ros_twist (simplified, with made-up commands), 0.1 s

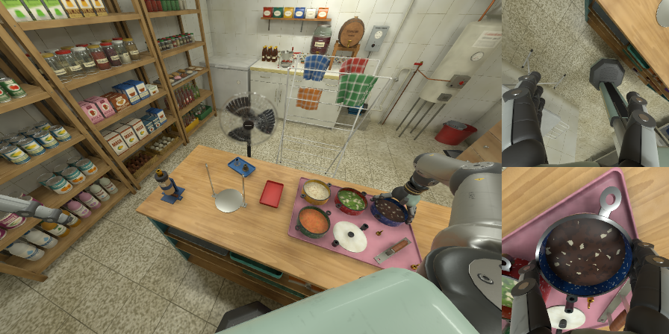R 351 -783 47, -1 0 -100, -86 -51 1, 126, tips 0 -79 143, 23 73 146, 0 78 144, -23 74 145. L 392 369 448, 0 0 -100, 0 -100 0, 126, tips 0 76 145, 23 -74 147, 0 -74 147, -23 -74 147. Base. Head -16 45. Camera 132 -24 755, 68 -19 -71, -28 -96 0

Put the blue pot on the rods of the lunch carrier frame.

right_twist: {linear: {x: 0.000, y: 0.000, z: 0.000}, angular: {x: 0.00, y: 0.00, z: 0.00}}
right_gripper: {position: 0.122}
right_thumb: {thumb_x: 0.000, thumb_y: 0.052, thumb_z: 0.011}
right_index: {index_x: 0.000, index_y: -0.033, index_z: 0.009}
right_middle: {middle_x: 0.000, middle_y: -0.027, middle_z: 0.010}
right_ring: {ring_x: 0.000, ring_y: -0.028, ring_z: 0.009}
left_twist: {linear: {x: 0.000, y: 0.000, z: 0.000}, angular: {x: 0.00, y: 0.00, z: 0.00}}
left_gripper: {position: 0.126}
left_thumb: {thumb_x: 0.000, thumb_y: 0.000, thumb_z: 0.000}
left_index: {index_x: 0.000, index_y: 0.000, index_z: 0.000}
left_middle: {middle_x: 0.000, middle_y: 0.000, middle_z: 0.000}
left_ring: {ring_x: 0.000, ring_y: 0.000, ring_z: 0.000}
cmd_vel: {linear: {x: 0.000, y: 0.000}, angular: {z: 0.00}}
head: {pan: 0.00, tilt: 0.00}
